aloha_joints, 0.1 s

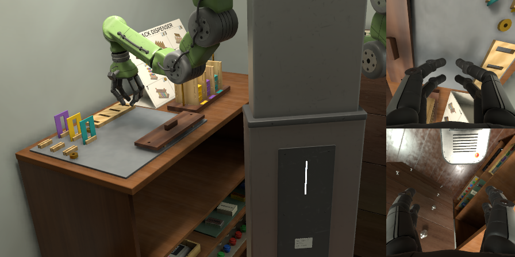R joints -17 -56 54 114 121 147 48, 261 -143 150, 0 0 -100, 0 100 0, 126, tips 18 -74 147, 18 74 147, -18 74 147, -18 -74 147. L joints 47 -1 32 81 128 145 -37, 373 483 110, 5 -7 -100, 41 91 -4, 17, tips 18 17 146, 18 -16 147, -18 -17 147, -18 17 146. Torso joints 765. Base. Camera -1165 267 672, 91 0 -41, -3 -100 -7
[0.824, -0.023, 0.551, 1.406, 2.226, 2.529, -0.647, 0.13, 0.018, 0.017, 0.146, 0.018, -0.016, 0.147, -0.018, -0.017, 0.147, -0.018, 0.017, 0.146, -0.294, -0.979, 0.950, 1.990, 2.104, 2.567, 0.830, 1.00, 0.018, -0.074, 0.147, 0.018, 0.074, 0.147, -0.018, 0.074, 0.147, -0.018, -0.074, 0.147, 0.765, 0.000, 0.000, 0.000]

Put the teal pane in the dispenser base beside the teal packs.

[0.932, 0.020, 0.582, 1.329, 2.196, 2.525, -0.806, 0.14, 0.018, 0.016, 0.146, 0.018, -0.017, 0.147, -0.018, -0.017, 0.147, -0.018, 0.017, 0.146, -0.295, -0.979, 0.950, 1.990, 2.103, 2.567, 0.830, 1.00, 0.018, -0.074, 0.147, 0.018, 0.074, 0.147, -0.018, 0.074, 0.147, -0.018, -0.074, 0.147, 0.765, 0.000, 0.000, 0.000]
